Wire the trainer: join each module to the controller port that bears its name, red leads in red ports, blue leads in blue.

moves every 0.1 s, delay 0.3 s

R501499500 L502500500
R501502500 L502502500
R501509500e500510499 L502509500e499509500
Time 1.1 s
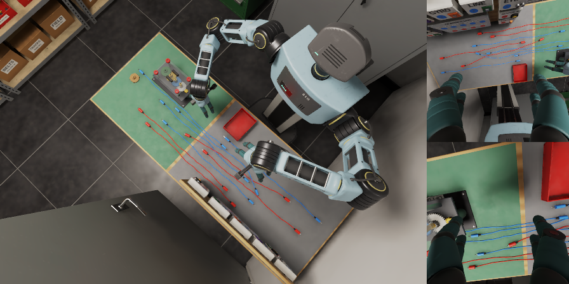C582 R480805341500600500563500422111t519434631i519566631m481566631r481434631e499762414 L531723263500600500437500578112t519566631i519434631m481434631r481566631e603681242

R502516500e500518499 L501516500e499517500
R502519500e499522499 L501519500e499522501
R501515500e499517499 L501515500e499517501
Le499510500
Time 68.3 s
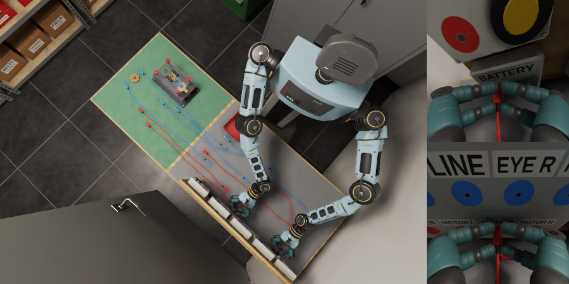C582 R522822207442548434425500567008t519487609i519512608m481512607r481488607e530756304 L576825159453545424431534563009t519514607i519489604m481489607r481511607e642747238

R523478526r500499501 L524479526t500497500i500503500m500500501r500499500
R527472533m500499500r500501500 L529472533m500501500
R525468538500502500500t500491500i500510500m500509500r500492499 L530468536500498501500t500507500i500493500m500493499r500508499
R515468542500505500500m500509500 L526467537500494502500i500493500r500509500
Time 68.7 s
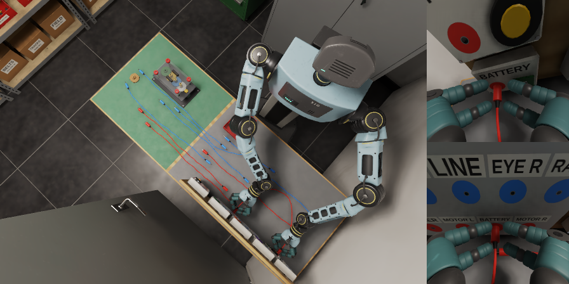C582 R524821210441548434426500567013t519485609i519515609m481516609r481484609e525753304 L578823162453545424431534563024t519520609i519480609m481483610r481516610e647743237

R501471544500509500500i500508500 L520470535500489503500t500506500
R484475545500512500500r500497500 L512473532500483505500t500501500i500498500
R471478545501515501500 L507476530501479506500
R464479545501517501500 L505478529501477507500
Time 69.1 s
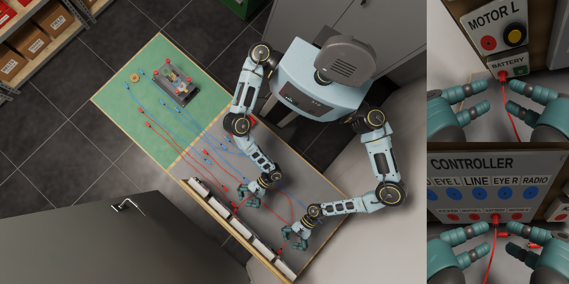C582 R532811222441548435426501568026t519478610i519521609m481521610r481479609e518745304 L588813173455545423429533561031t519524610i519477609m481479609r481521609e662734240

R463480546500518501500e474486512 L505479529501477507500
R463480546500518501500 L505479530500477507500t500499500i500501500
R463481546500518501500 L506479530500476507500
R463480546500518500500 L505479530500476506500
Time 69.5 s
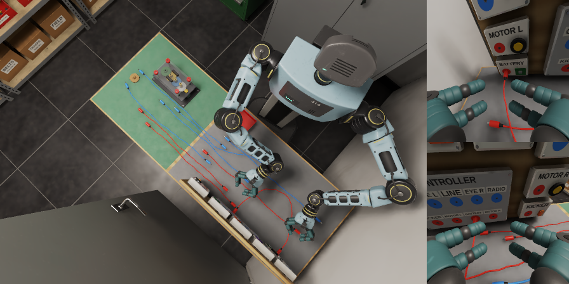C582 R525803237432548445437500578032t519476609i519524609m481524609r481476609e508740307 L592804183469543415415528545033t519525610i519475609m481476609r481524609e666732241

R462480546500518500500 L505479530500476506500
R462480546500518501500e476483519 L504479530500476506500e476500493
R463481546501518501500e480475518 L505479530500476507500e476499493
R463480546501518501500e484470517 L505479531501475507500
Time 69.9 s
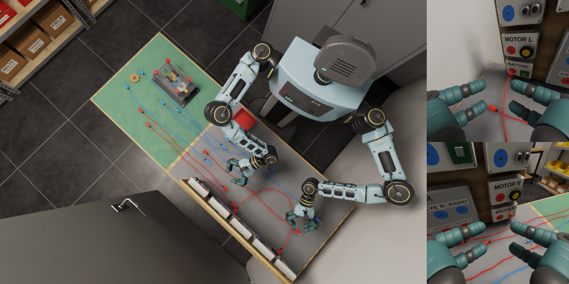C582 R512797252422548459454501589032t519476609i519524609m481524609r481476609e498736312 L594797192489542410404520520032t519524609i519476609m481476609r481524610e663732240

R463480546501518501500e485467519 L505480531501475507500
R463480547500518501500e484471523 L505479531500475507500
R464481546500518500500e485470525 L503481532501477506500e467486494
R465481546500518500500e484475527 L504481531501477506500e460463498
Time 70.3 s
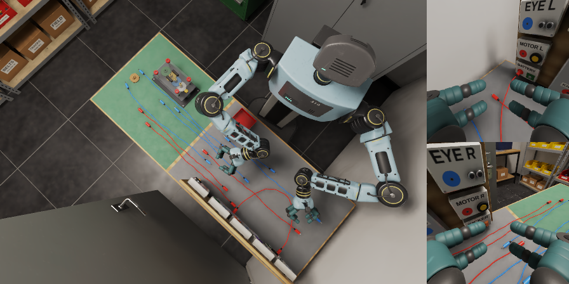C582 R499790268415547475472500596032t519476609i519524609m481524609r481476609e490728319 L596790202511542410401512493032t519524609i519476609m481476609r481524610e656732238

R470483540500516500500 L504482528500479505500e458454500
R477487532501513500500 L505485521499483504500e467463503
R485492521501509500500 L504490515500488503500e481477503
R493495511
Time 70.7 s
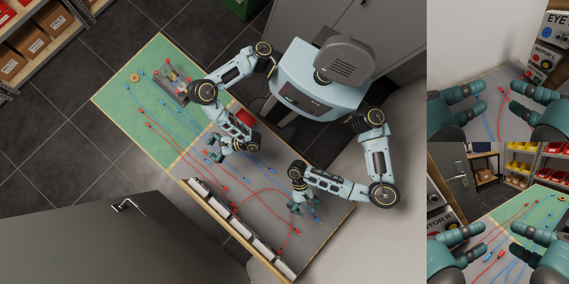C582 R487784283412547492491500600032t519476609i519524609m481524609r481476609e484718328 L598784213531545416406504467032t519524609i519476609m481476609r481524610e647728236

R499498505500502501500 L502498503
R501499502
hold
hold
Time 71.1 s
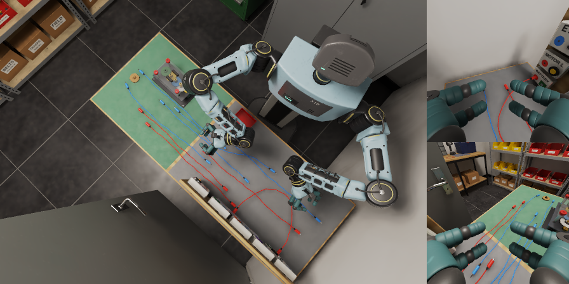C582 R480780292412547503503500600032t519476609i519524609m481524609r481476609e481715335 L599780219542546422412500453032t519524609i519476609m481476609r481524610e639718237

hold
hold
hold
R501500500 L501500501
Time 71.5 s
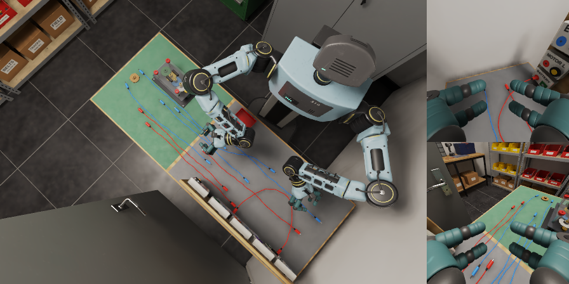C582 R480780292412547503503500600032t519476609i519524609m481524609r481476609e481715335 L599780218542547422412500452032t519524609i519476609m481476609r481524610e639717237

hold
L501500501
hold
R501499501
hold
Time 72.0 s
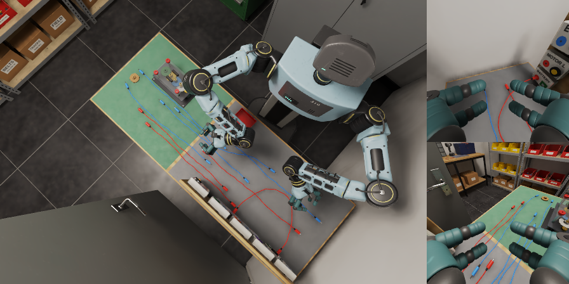C582 R480780292412547503503500600032t519476609i519524609m481524609r481476609e481715335 L599780218542547422412500452032t519524609i519476609m481476609r481524610e639718237

R501500501 L501500500
R503507499500503500500 L501507495500498500500
R504515495500507500500 L500515488500495500500
R507527490500512500500e516515470 L499527478499492500500
R510537486500516500500e523521462 L498537469500490500500
R513545483500519500500e527531460 L498545463500488500500
R514548482500520500500e528540463 L499549460500487500500
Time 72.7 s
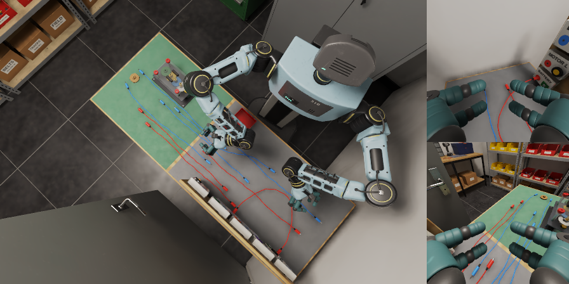C582 R481782291412547506507500600032t519476609i519524609m481524609r481476609e482717332 L600782217544547423413500450032t519524609i519476609m481476609r481524610e638719237

R515550482499521499500 L499551460500486501500
R515551483499521499500 L498551460500486501500
R512551485499519499500 L499551462500487501500
R509550488499517499500 L501550466499490501500
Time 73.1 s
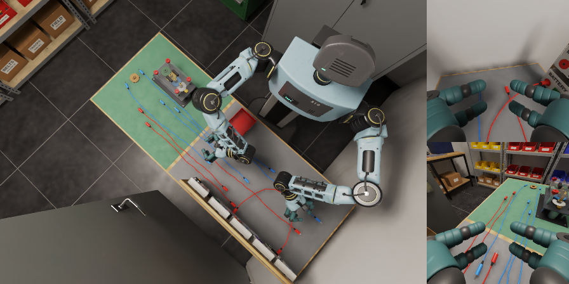C582 R484797286415546525528499596032t519476609i519524609m481524609r481476609e490727319 L599797205555546430421501438032t519524609i519476609m481476609r481524610e632727237

R504545494499512500500 L504545473499493501500
R499539499499508500500 L505539480500496501500
R496529503 L505529488500498501500
R496520504 L505520494
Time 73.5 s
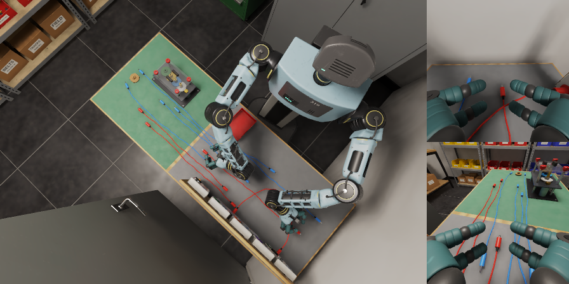C582 R489814280423546545550499587032t519476609i519524609m481524609r481476609e502743311 L599814191566546440433501426032t519524609i519476609m481476609r481524610e622742239

R497511503 L503510498
L502504500
hold
hold
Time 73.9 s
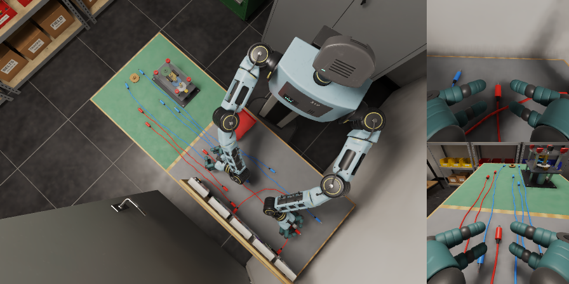C582 R488826280427546550557500582032t519476609i519524609m481524609r481476609e508753310 L601826186568546443436500423032t519524609i519476609m481476609r481524610e617752244

hold
hold
R504503498t500505500i500495500m500495500r500505500 L504503499t500495499i500505500m500505500r500495499
R507507493 L507507495
R511510489t500505500i500495500m500495500r500505500 L510510493t500495500i500505500m500505500r500495500
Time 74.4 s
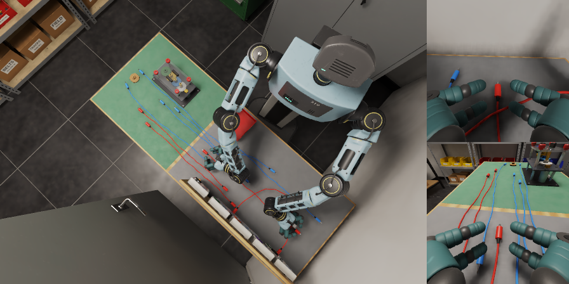C582 R488827280427547549556500583032t519476609i519524609m481524609r481476609e509754310 L601827185568547443436500424032t519524609i519476609m481476609r481524610e617752244

R512511488t500505500i500495500m500495500r500505500 L511511492t500495500i500505500m500505500r500495500
R511510490t500503498i500496498m500496498r500503498 L510510493i500504500m500505500r500495500
R508508493t500508494i500488492m500488492r500512492 L508508495t500498498i500504498m500504498r500496498
R505505496t500503499i500496498m500496498r500504498 L505504497t500493495i500511493m500511493r500489493
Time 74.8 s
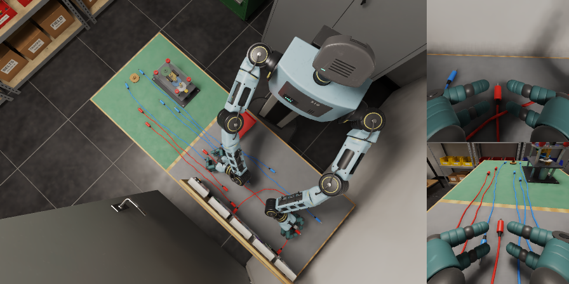C582 R490830278427547550556500583022t519481609i519520609m481520609r481481609e513756309 L603830183568547443436500423021t519519609i519481609m481481609r481520609e617754245

Rt500506497i500492495m500491495r500509495 Lt500498499i500503498m500504498r500496498
Rt500497503i500504504m500504504r500496504 Lt500495498i500507496m500507496r500493496
Lt500503503i500495504m500495504r500505504
Lr500506505
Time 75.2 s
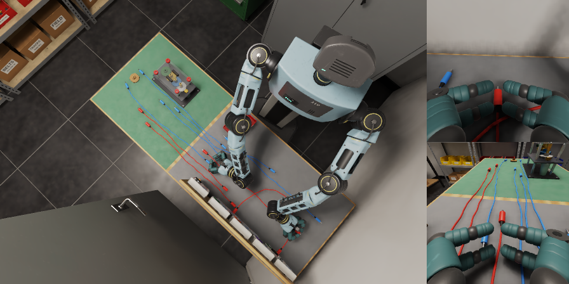C582 R493832275427547550556500583008t519487606i519512605m481512605r481489605e521760308 L606832181568547443436500423008t519513606i519489605m481489606r481512606e617757246

Rr500497502
Lr500503502
Li500499501r500501500
R499498503 L500498502r500500499
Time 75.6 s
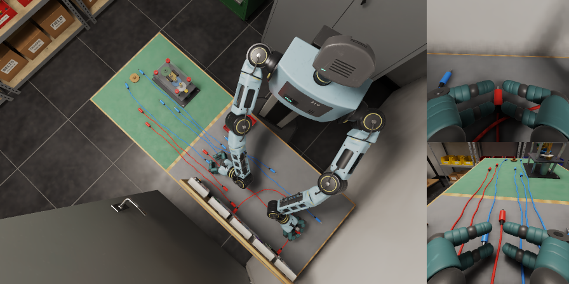C582 R493833275427547549556500583014t519485609i519515608m481515609r481485608e522761308 L606833181568547443436500424012t519514608i519487608m481487608r481514608e617757246

hold
hold
hold
hold
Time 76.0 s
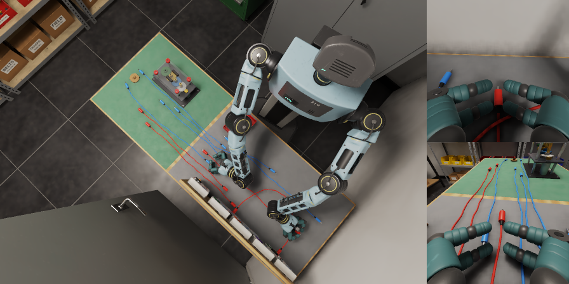C582 R493832275427547549556500583014t519484609i519515609m481515609r481485609e522761308 L606833181568547443436500424014t519515609i519485609m481485609r481515609e617757246

hold
R500503502 L500502502
R501506501 L500505502
R501508501 L500507502500501501500
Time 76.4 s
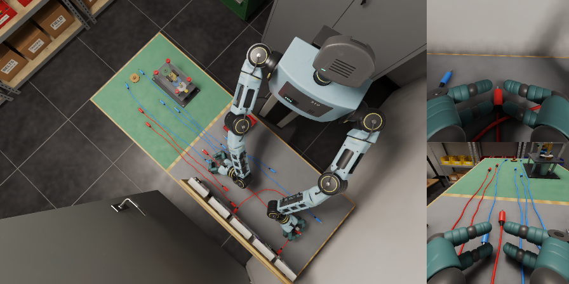C582 R493832275427547549556500583014t519484609i519515609m481515609r481485609e521760308 L606832181568547443436500424014t519515609i519485609m481485609r481515609e617757246

R501507501500499499500 L501507501r500500501
R500506502 Lr500499501
R499503503 Lt500495500i500505500m500505500r500495500
R496501506 L501500502
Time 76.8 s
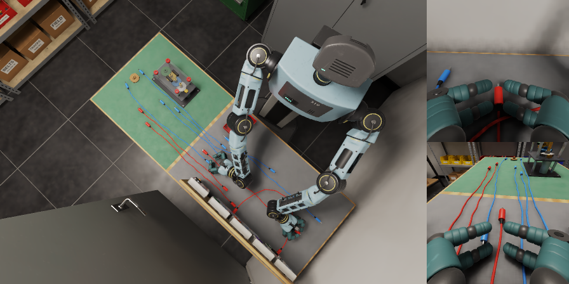C582 R493834275427547550556500583014t519484609i519515609m481515609r481485609e524762308 L606834181567547443435500424014t519515609i519485609m481485609r481516609e616758246

R492501509 Lt500495500i500505500m500505500r500495499
R488500513 Lt500495500i500505500m500505500r500495500
R486500514m500501501 L500500501t500495500i500505500m500505500r500495500
R485500515r500499501 Lt500495500i500505500m500499500r500500499
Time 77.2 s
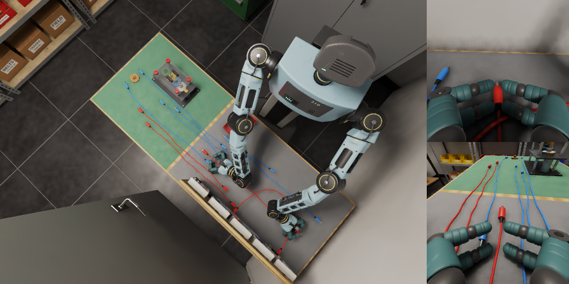C582 R493835275427547549555500583014t519484609i519515609m481515608r481485608e524763309 L606835181567547443435499424006t519511609i519489609m481489609r481513609e616759247

R486500515r500499502 Lt500495500i500505500m500500499r500500499
R486500515m500502502 Lt500495500i500505499
R486500514r500498502 Lt500495500i500506499
R487500513r500498502 Lt500498499i500503498
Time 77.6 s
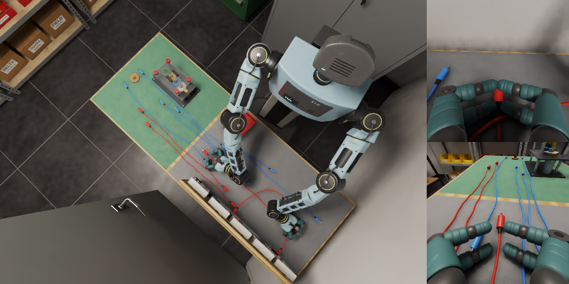C582 R488836279427548549555500583014t519484609i519515609m481515608r481485608e516761310 L606835181567547443435499424000t519506609i519493610m481490610r481512610e616759247

R490501510 Lt500494494i500511491m500508495r500491495
R494501507 Lt500487487i500520480m500518485r500482485
Lt500482480i500525468m500524474r500475474
Lt500482479i500526466m500525470r500474470
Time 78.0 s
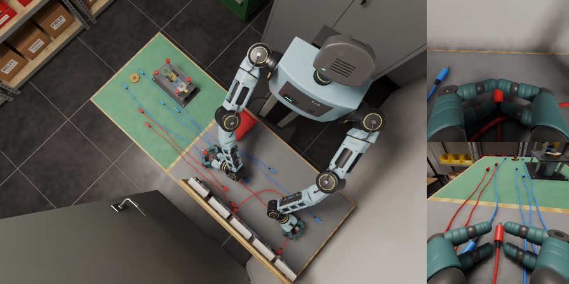C582 R484835283427548549555500583014t519484609i519515609m481516609r481484609e510759312 L606835181567547443435499424000t519505611i519493612m481490609r481512609e616759247

Lt500483481
Rt500505500i500495500m500495500r500505500
Lt500483482
Rt500505500m500495500r500505500
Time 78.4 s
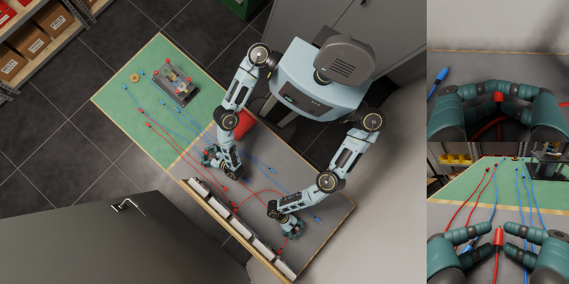C582 R483835284427548549555500583014t519484609i519515609m481516609r481484609e508759313 L606835181567547443435499424000t519503608i519494610m481491609r481511609e616759247

Rt500505500i500495500m500499500r500500501
Rt500505500i500495500r500499500
Rt500505500i500495500m500501500
Rt500502500i500498500m500499500r500501500
